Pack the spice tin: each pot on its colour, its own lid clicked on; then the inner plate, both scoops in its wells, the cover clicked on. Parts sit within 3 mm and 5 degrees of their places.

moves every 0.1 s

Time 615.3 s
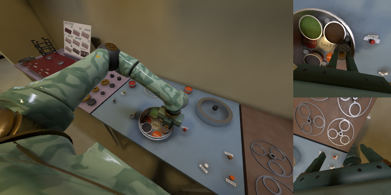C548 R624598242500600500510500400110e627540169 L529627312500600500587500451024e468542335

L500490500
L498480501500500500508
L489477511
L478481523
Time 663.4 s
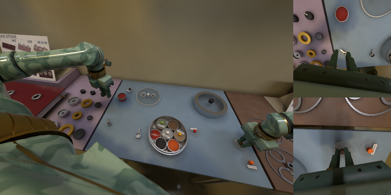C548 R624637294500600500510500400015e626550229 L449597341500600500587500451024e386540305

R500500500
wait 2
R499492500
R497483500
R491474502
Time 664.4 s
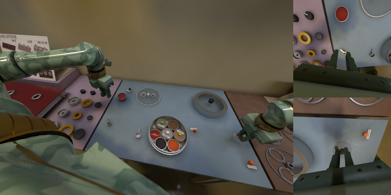C548 R613621297501600501510501400014e627541230 L449597341500600500587500451024e386540305

R453485512
R451491513
R450494513
R449497513
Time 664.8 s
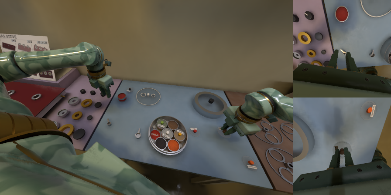C548 R595617302500600500510500400014e622540240 L449597341500600500587500451024e386540305

R449499513
R450500513
R451500513
R451500513
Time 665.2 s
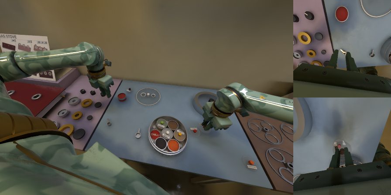C548 R571616308500600500510500400014e612541252 L449597341500600500587500451024e386540305

R451500512500500500500
R450500513
R451501513
R455503511
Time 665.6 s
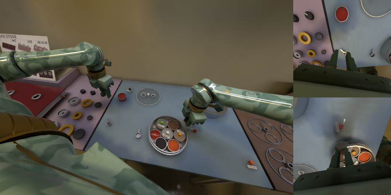C548 R553617313500600500510500400014e599543264 L449597341500600500587500451024e386540305

R463503509
R475504506
R486504504
R494503501
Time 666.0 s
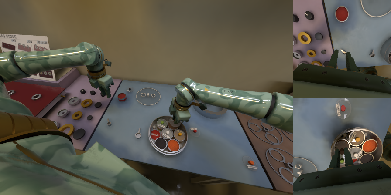C548 R538618317500600500510500400014e590545269 L449597341500600500587500451024e386540305

R498502500
hold
hold
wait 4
R501502499
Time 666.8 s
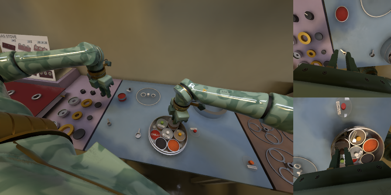C548 R538619317500600500510500400014e589545269 L449597341500600500587500451024e386540305

R501504499
R501508499
R501511500
R500512500
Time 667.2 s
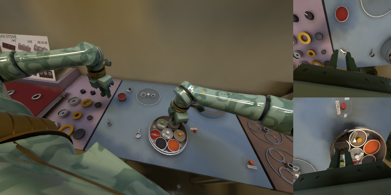C548 R538622317500600500510500400014e589547269 L449597341500600500587500451024e386540305

R500511500
R500511500
R500510500
R500510499
